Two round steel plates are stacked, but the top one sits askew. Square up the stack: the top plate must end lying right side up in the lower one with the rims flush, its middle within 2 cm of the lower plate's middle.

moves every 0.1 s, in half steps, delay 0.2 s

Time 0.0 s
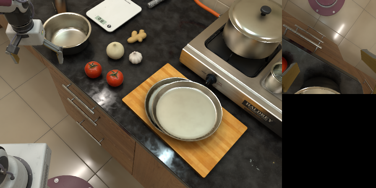C559 R419692395500600500400500496144

hold
R508498499499498498500
R522494497501494496500
R546486494501488491500
R574480489502480487500
R598474485500476481500
R617472479499472477500
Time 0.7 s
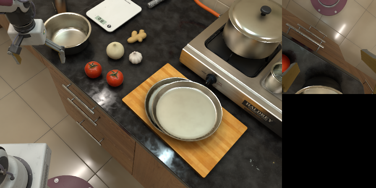C559 R422692395502600500400502493144

R625470477496470474500
R630472473493470473500
R629476471490472474500
R630476467488474475500
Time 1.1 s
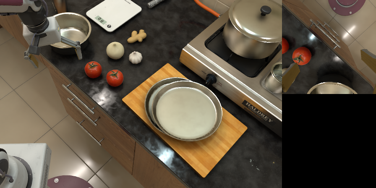C559 R440687392513599502403513477144

R629478465486474475500
R631480464484476476500
R631484462482476476500
R630486460480478477500
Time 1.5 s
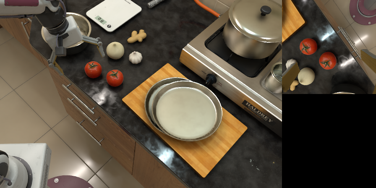C559 R462683386527596499411524461144

R629488458478478478500
R629488458477480480500
R631490456475482481500
R630494452474484483500
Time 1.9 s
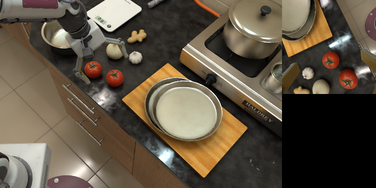C559 R484680380539592493421530446144

R630496452474484485500
R629498450474484485500
R629500450475486487500
R626504449473486488500
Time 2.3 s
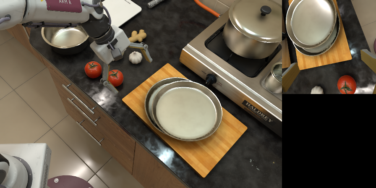C559 R506679372548586485430528434144

R626506447474488490500
R625508445472488490500
R627510444474490490500
R627514444474490491500
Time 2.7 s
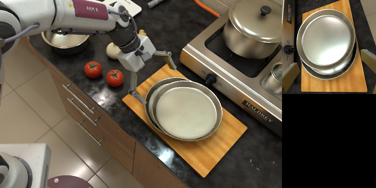C559 R528679363555580477438521425144

R625518443476492491500
R624522441477494493500
R618526441477496495500
R614530442479496494500
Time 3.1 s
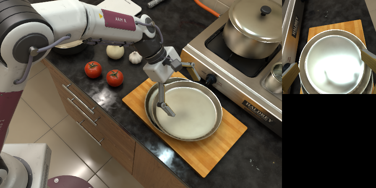C559 R550681354560574468443511419144

R602532446484498495500
R588532453488500495500
R568528463492502496500
R546524475495502497500
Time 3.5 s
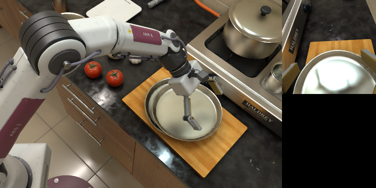C559 R569686344562568461445502417144

R527516485497500497500
hold
hold
hold
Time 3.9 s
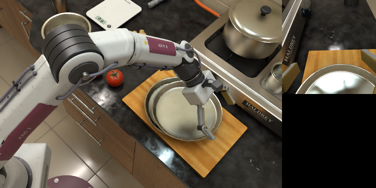C559 R579690338562566457444500417144

hold
R501500502
R500502500
R498510501
R494522502
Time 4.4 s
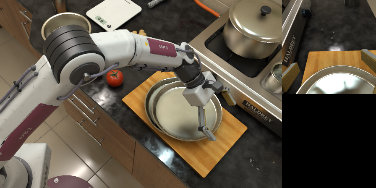C559 R579690338563565458444500417144

R490534503
R485540505
R480542509
R475538514
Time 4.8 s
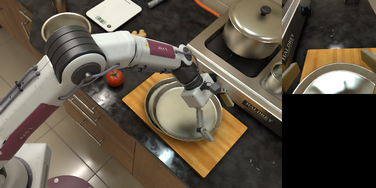C559 R578694338563565458444500417144

R471526522
R469516527
R467518529
R473522526
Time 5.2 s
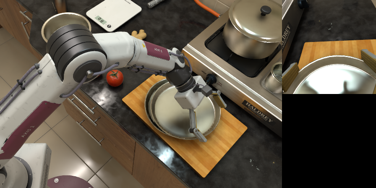C559 R574700341563565458444500417144

R482518516
R492510509
hold
hold
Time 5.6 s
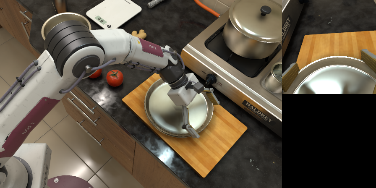C559 R570703345563565457444500417144

hold
R501488497500500500500
R503472495501500497500
R498444492503502495500
R488424489504500492500
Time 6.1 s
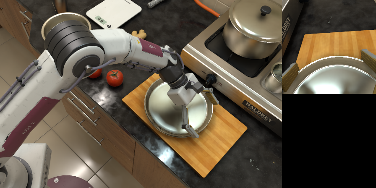C559 R570703345563565458444500417144

R469408487504500494500
R451402484504498494500
R433410482503496497500
R424422480500494500500
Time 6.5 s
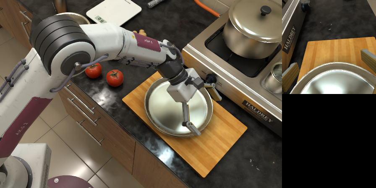C559 R568692343565563459444504417144

R424440480
R432454484499496503500
R447470486
R463482489499498503500
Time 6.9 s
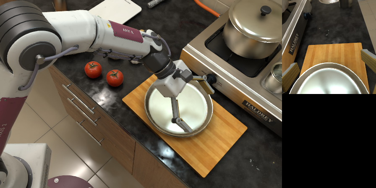C559 R556677340567563462447506416144

R481492493
hold
R498498501
hold
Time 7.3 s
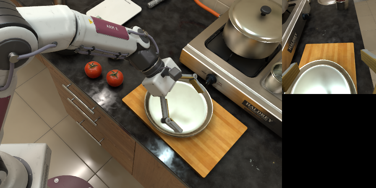C559 R548673338567564462448505415144

hold
hold
hold
hold
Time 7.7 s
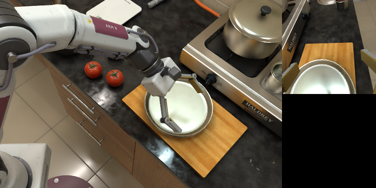C559 R548673338567564462448504415144

hold
hold
hold
hold
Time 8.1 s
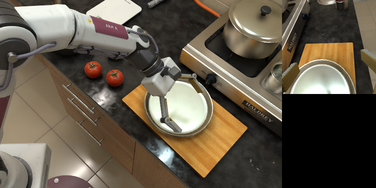C559 R548673338567564462448504415144

done
